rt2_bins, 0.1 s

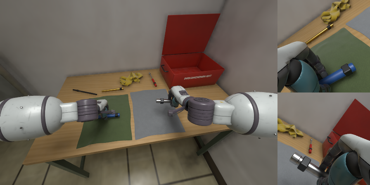R 570 -296 937, 36 -7 -93, 91 -18 37, 16, tips 22 40 153, 29 76 154, 6 76 154. L 615 108 840, 0 0 -100, -100 5 0, 14, tips 22 -42 151, 29 -77 154, 6 -78 154. Base. Head -12 45. Camera 207 -17 1420, 69 -15 -71, -21 -98 0

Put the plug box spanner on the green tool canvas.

0 128 133 128 128 127 130 253 128 128 128 128 128 128 128 128 128 128 128 123 128 128 128 255 128 128 128 128 128 128 128 128 128 128 128 128 128 128
